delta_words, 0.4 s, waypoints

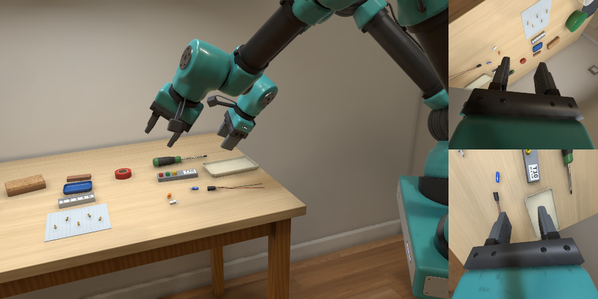R -8 389 1155, -53 82 21, -19 -35 92, 50. L -146 266 852, -53 81 25, -82 -57 7, 46. Camera 535, -1 34 94, 100 3 0

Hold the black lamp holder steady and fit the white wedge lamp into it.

R left 42 down 57 near 33 tipnear 8 cw 8 tipright 23 L left 28 down 16 away 20 tipnear 7 cw 12 tipleft 6
